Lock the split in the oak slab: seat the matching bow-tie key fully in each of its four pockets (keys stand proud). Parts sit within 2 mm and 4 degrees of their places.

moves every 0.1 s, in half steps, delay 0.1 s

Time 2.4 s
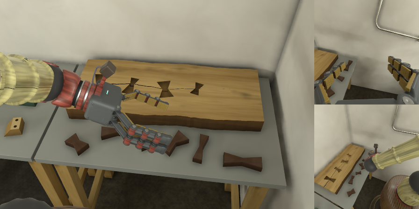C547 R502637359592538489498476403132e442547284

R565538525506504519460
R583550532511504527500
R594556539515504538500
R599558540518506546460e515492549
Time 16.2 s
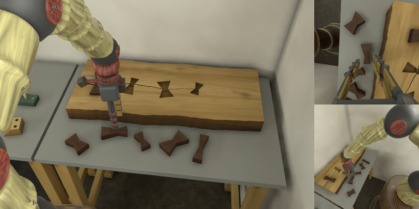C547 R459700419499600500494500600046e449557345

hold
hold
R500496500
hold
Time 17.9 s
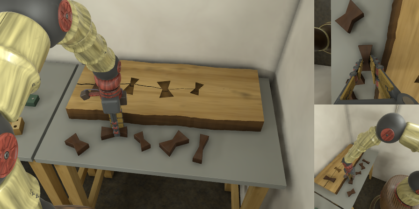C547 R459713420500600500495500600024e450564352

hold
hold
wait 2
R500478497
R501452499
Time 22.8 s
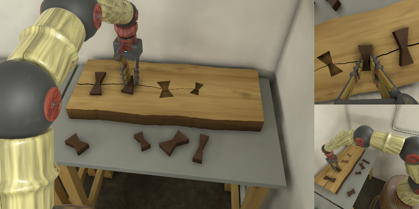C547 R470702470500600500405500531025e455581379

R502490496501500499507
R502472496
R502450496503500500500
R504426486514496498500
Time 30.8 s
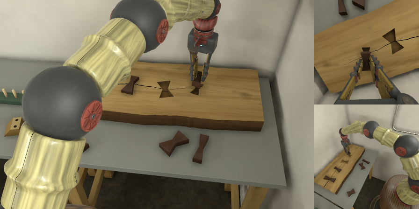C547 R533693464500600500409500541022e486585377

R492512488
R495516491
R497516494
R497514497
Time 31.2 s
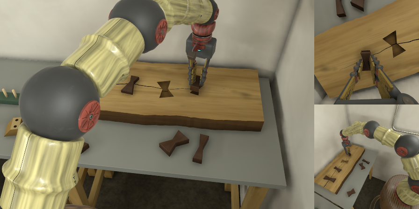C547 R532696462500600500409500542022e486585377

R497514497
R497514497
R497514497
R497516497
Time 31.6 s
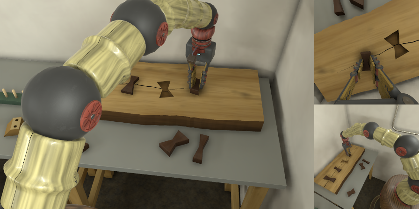C547 R532700462500600500409500542022e486587377

R497514497
hold
R497506497
hold
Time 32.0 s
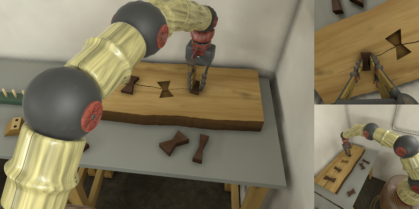C547 R532702462500600500409500542022e487588378

hold
R497502497500500500510
R497498497500500500509
R497496497
hold
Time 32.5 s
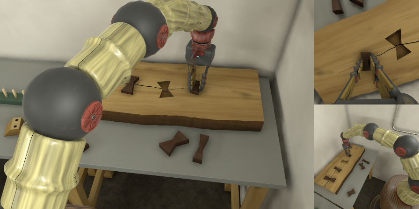C547 R532702462500600500409500542022e487588378

hold
hold
hold
R497492497500500500507
R497472497
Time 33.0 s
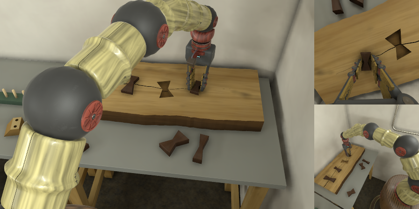C547 R532702462500600500409500542032e487588378

R496448496501500499500
R494430487513502494500
R488426475525506488500
R485426462532508485520
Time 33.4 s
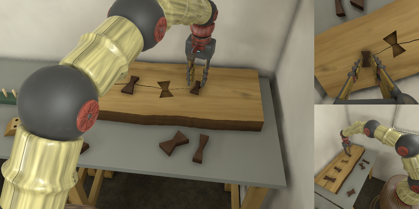C547 R531695462502600503409500542034e485581374

R477440448538512482500
R472456436541514482500
R467468422539516484500
R461474409537518488500
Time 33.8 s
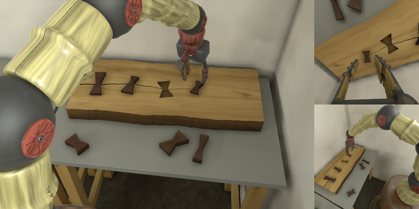C547 R527683452515595529413499549054e474561354

R453484394530522494500
R449494381511526506500
R447506378489526521500
R449522384467524530500
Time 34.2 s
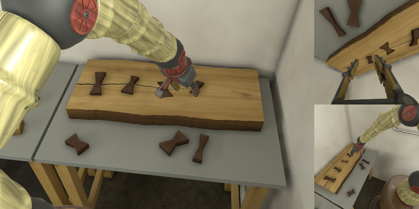C547 R518679430525586544422491561054e463550332

R457538399453520534500
R468560426446518536500
R480574454450514531500
R490570477466508520500
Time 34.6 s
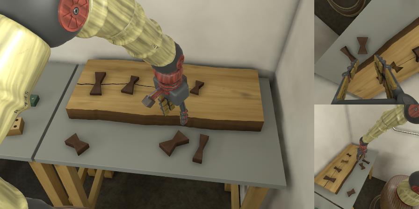C547 R509687409509598516434494575054e465548333

R496552490482504510500
R497528494
R499512496
hold
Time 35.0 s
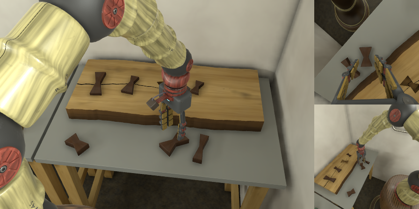C547 R508700407500600500437500578054e471555343

hold
hold
hold
hold
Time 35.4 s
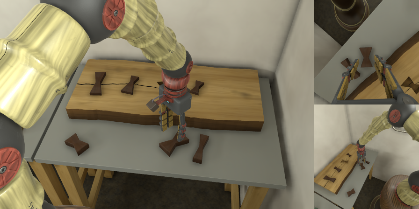C547 R508700407500600500437500578054e471556344

R499498499
hold
hold
hold
R500516500
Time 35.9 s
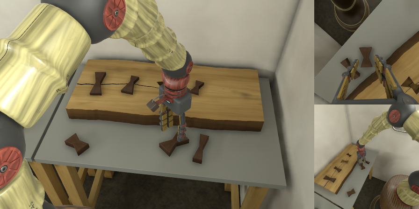C547 R508701407500600500437500578054e471556344

R501538501
R501552499
R501548499500500500460
R497534497501500499460
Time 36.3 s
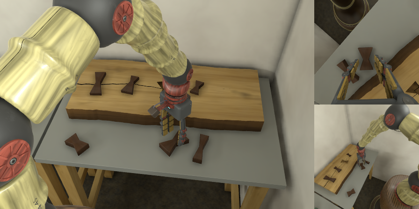C547 R509709407500600499437500578054e473560348

R497518497501500499460
R497504497
hold
R499496499500500500460
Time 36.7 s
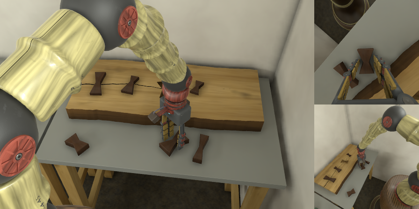C547 R508713407500600500437500578045e475563350

R499496499500500500460
hold
hold
hold
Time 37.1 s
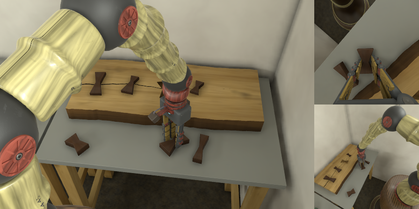C547 R508713407500600500437500578031e475563350

R499476499
R499450499
R499418501500498500500
R497402506500494500500
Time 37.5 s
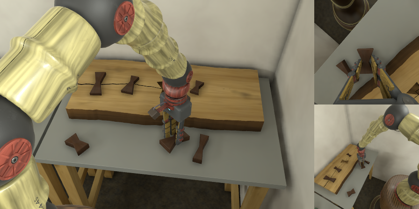C547 R509707407500600500437500578031e474560348

R493402536500478500500
R489416572499462501500
R487446598499448501500
R486472607500442500500
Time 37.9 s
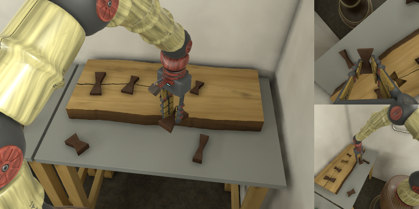C547 R507689417500600500424500564031e470553345

R485488608500438500500
R485492605503436500500
R485498605503438500500
R483502607503440500500
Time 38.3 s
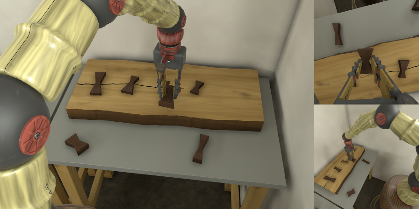C547 R505687440500600499403500525031e470559358

R485506603503450500500
R487510593503462500500
R489514569503476500500
R492516542503488500500
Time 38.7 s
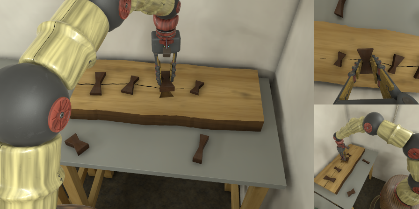C547 R502689461500600499400500492031e470570372

R495512518
R498506504
R499502499
hold
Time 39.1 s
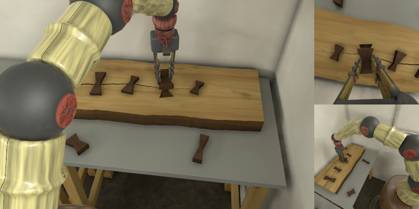C547 R501692465500600500401500489031e470574376

hold
hold
hold
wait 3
R499500493
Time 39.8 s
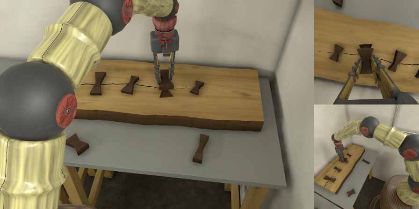C547 R501692465500600500401500489031e471575376

R498506486
R498512483
R499514484
R499514490
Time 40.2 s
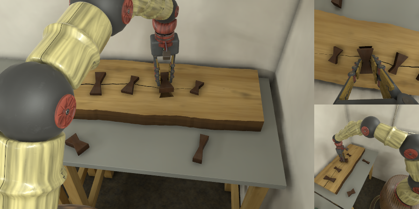C547 R501695463500600500401500489031e471574375

R500514494
R500514497
R497516497
R497514497
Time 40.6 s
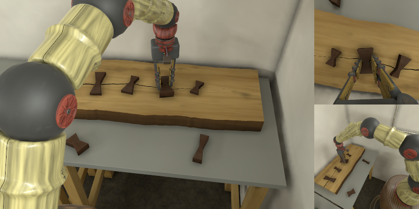C547 R502699462500600500401500489031e471576376

R497514497
R499514499
R499514499
hold
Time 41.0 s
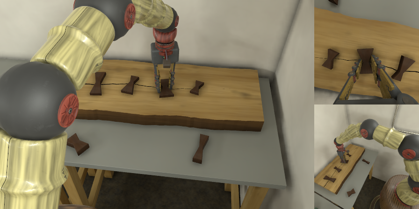C547 R501702462500600500401500489031e471578377

hold
R497502497500500500510
R497498497500500500509
R497496497
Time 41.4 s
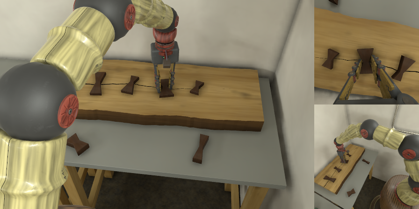C547 R501702462500600500401500489031e471578377

hold
hold
hold
hold
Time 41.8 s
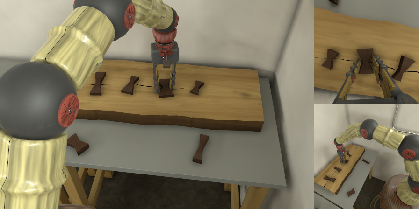C547 R501702462500600500401500489040e471578377

R500492497501500499507
R500474497
R497450497501500499500
R493418495512500495500
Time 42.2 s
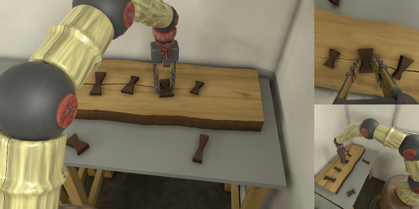C547 R501699462500600500401500489040e471577376

R488402489525500491540
R481398482540500485540
R476410473549500483540
R469420469552500483540
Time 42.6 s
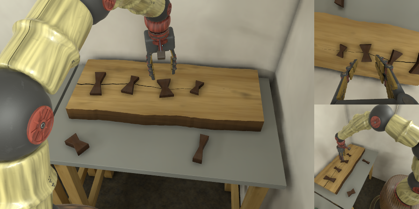C547 R499681460508597522401510491063e466561363

R468426467549500483540
R468438470540500485540
R472454475529498490540
R480470481517498495537
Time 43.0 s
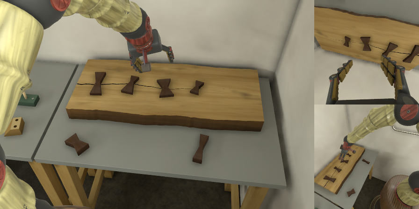C547 R492667453519584552403524496099e456547339

R489482488
R496490493503500500500
R499494496
hold
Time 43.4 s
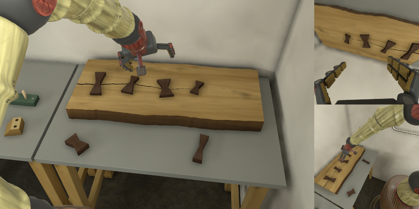C547 R490664451520580556403526497131e453545332

hold
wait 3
R502498496
hold
hold
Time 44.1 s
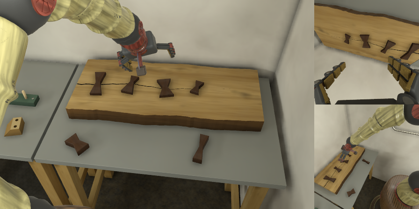C547 R490664451520580556403526497131e453545332

hold
hold
hold
hold
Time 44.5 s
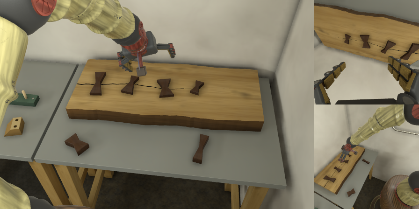C547 R490664451520580556403526497131e453545332

hold
hold
hold
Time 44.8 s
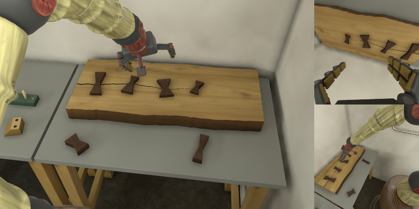C547 R490664451520580556403526497131e453545332

hold
hold
hold
hold
hold
R501496499
done
